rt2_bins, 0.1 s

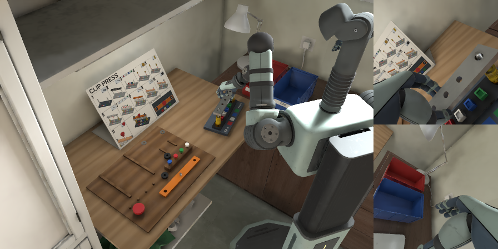R 428 -350 317, 0 0 -100, 100 0 0, 81, tips 13 -10 103, 18 89 104, 3 90 105, -11 90 102. L 525 134 122, 1 -1 -100, -68 -73 0, 30, tips 13 -18 104, 20 -61 105, 5 -61 105, -9 -36 47. Base. Camera -575 668 1091, 69 -21 -69, -30 -95 0

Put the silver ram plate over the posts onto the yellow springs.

0 128 128 128 128 128 128 0 128 128 128 128 128 128 128 128 128 128 128 128 128 128 126 128 128 128 206 128 128 128 128 128 128 128 128 128 128 128 128 128 128 128
